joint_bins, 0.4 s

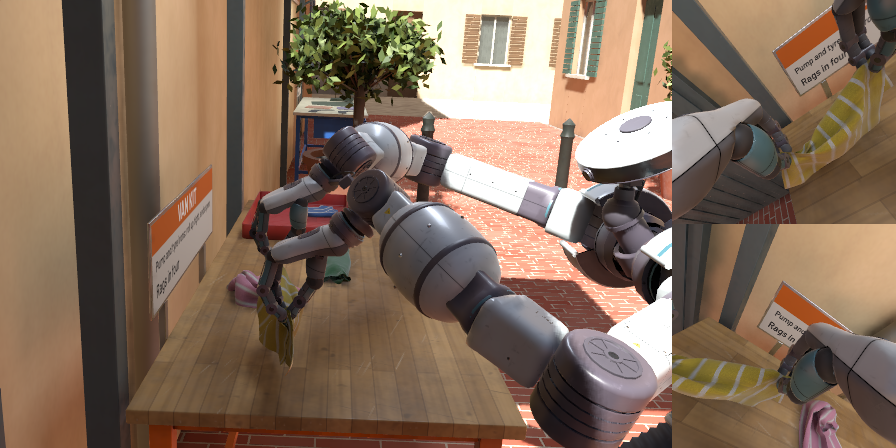R joints 141 32 -88 97 64 -81 67, 859 -29 1044, 11 -1 -99, 99 0 11, 0, tips 22 51 151, 29 70 154, 6 70 153. L joints 124 50 -69 109 58 -83 53, 819 190 1013, 14 0 -99, -99 4 -14, 0, tips 22 -52 151, 30 -70 154, 6 -68 153. Torso joints 266. Base. Camera 758 1289 1459, -1 -97 -26, -100 0 4

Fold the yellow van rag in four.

136 138 134 145 128 121 133 0 128 128 128 128 128 128 128 128 128 133 129 130 140 127 118 138 0 128 128 128 128 128 128 128 128 128 125 128 128 128
